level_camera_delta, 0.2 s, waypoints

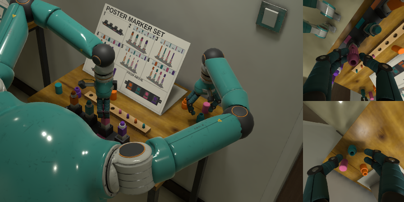R 257 997 1058, -1 100 1, -99 0 -13, 51, tips 0 -35 145, 12 34 146, -12 34 147. L -95 951 979, 1 100 1, 1 -1 100, 23, tips 0 21 146, 12 -19 147, -12 -19 147. Base. Camera 1069, 5 67 74, 100 -7 0

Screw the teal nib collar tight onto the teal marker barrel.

R500499500500500500501t500500500i500500500m500500500 L500500500501547501485t500493497i500504498m500505498 B499500500
